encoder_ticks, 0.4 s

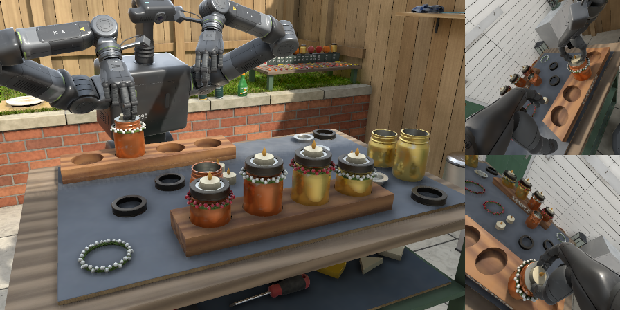R joints 151 56 -92 137 98 -96 88, 363 -191 1018, 2 0 -100, 99 -15 2, 34, tips 16 20 124, 24 69 126, 6 69 126, -10 42 60, -22 40 54. L joints 135 40 -71 121 106 -82 48, 361 52 1078, 1 -1 -100, -75 66 -1, 75, tips 15 -2 124, 24 -91 125, 6 -92 125, -10 -41 66, -21 -39 60. Torso joints 152. Base. Camera 1336 -567 1290, -75 55 -36, 59 81 0
3761,2689,1000,3609,3165,960,3046,34,16,20,124,24,69,126,6,69,126,-10,42,60,-22,40,54,3588,2503,1235,3424,3250,1109,2596,75,15,-2,124,24,-91,125,6,-92,125,-10,-41,66,-21,-39,60,152,0,0,2048

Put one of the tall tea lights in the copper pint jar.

3770,2686,1008,3596,3178,952,3038,57,15,6,124,24,83,126,7,83,126,-10,41,63,-22,40,56,3588,2503,1235,3424,3250,1109,2596,74,15,-2,124,24,-92,125,6,-92,125,-10,-41,66,-21,-39,60,152,0,0,2048
